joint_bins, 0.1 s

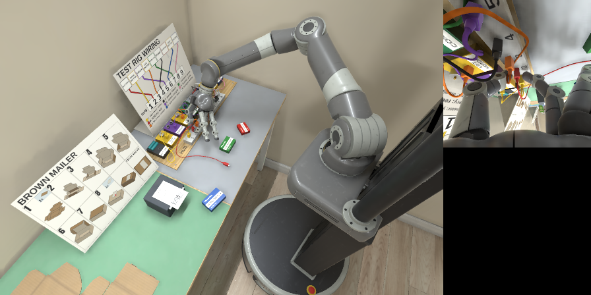R joints 43 76 59 88 -52 55 -170, 660 89 858, -1 53 -85, -99 13 9, 19, tips 0 -22 176, 30 124 157, 0 20 178, -30 124 157. Torso joints 814. Base. Camera 64 595 1777, 37 -44 -82, -76 -65 0

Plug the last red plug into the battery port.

129 126 129 129 129 129 128 30 128 128 128 128 128 128 128 128 128 128 128 128 128 128 128 128
